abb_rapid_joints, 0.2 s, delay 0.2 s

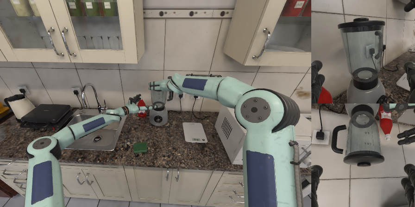R joints -18 38 6 80 -81 21 -31, 861 -6 1296, 85 23 -47, -22 97 8, 152, tips 0 -92 177, 15 91 178, -15 90 178. L joints 42 71 65 82 38 8 -36, 883 120 1151, 74 -67 -9, -67 -74 0, 152, tips 0 92 177, 15 -91 178, -15 -91 178. Torso joints 588. Camera 59 5 1693, 83 5 -56, 6 -100 0
T_ROB_R: MoveAbsJ [-18.1,37.7,5.7,79.9,-81.0,21.2,-31.0], vmax, fine, tool0;
T_ROB_R: g_MoveTo 152.3;
T_ROB_R: Set_thumb [0.0,-92.2,176.6];
T_ROB_R: Set_index [15.2,91.0,178.0];
T_ROB_R: Set_middle [-15.2,90.3,178.3];
T_ROB_L: MoveAbsJ [41.6,70.8,65.3,81.9,37.8,8.1,-36.1], vmax, fine, tool0;
T_ROB_L: g_MoveTo 152.3;
T_ROB_L: Set_thumb [0.0,92.1,176.6];
T_ROB_L: Set_index [15.2,-90.6,177.9];
T_ROB_L: Set_middle [-15.2,-90.8,178.3];
Set_torso [587.5];

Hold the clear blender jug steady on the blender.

Stop;
